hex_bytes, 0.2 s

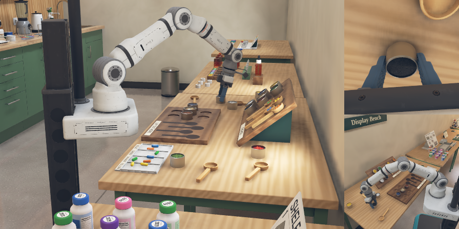R 241 515 2221, -26 97 -2, 8 0 -100, 47. Base. Camera 541, 0 26 97, 100 1 0

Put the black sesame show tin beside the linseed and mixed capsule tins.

7948106CE800800800A16800800800
